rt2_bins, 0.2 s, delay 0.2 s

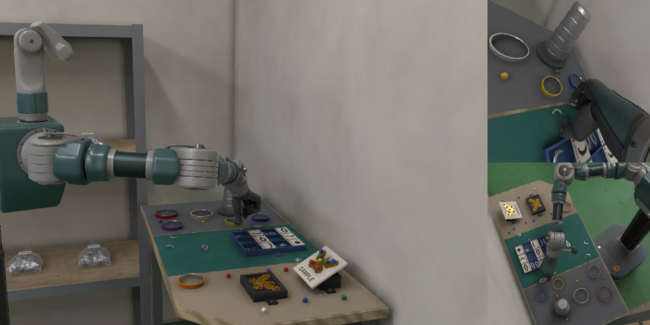R 656 -34 28, 6 1 -100, 79 61 6, 17, tips 17 24 106, 17 69 108, 7 44 74, -10 40 66, -21 39 59. Base. Camera -128 -1411 573, 48 85 -22, 87 -49 1

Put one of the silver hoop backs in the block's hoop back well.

0 127 128 126 128 128 128 210 128 128 128 128 128 128 128 128 128 128 128 128 128 128 128 128 128 128
